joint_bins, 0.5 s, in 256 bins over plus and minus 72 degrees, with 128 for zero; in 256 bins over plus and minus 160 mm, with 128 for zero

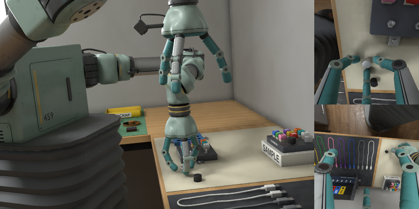R joints 116 14 -86 89 -108 124 124, 452 -18 286, 0 0 -100, 0 100 0, 142, tips 0 -82 147, 71 41 147, -71 41 147. L joints 87 46 -97 133 -130 102 114, 359 185 17, 0 0 -100, 52 85 0, 36, tips 0 26 146, 23 -13 147, -22 -12 147. Torso joints 279. Base. Camera 662 -716 374, -37 91 -18, 93 36 -9

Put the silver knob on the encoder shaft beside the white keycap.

128 128 128 128 128 128 128 255 128 128 128 128 128 128 128 128 128 128 128 128 128 128 128 128 34 128 122 129 120 133 128 135 132 128 128 128 128 128
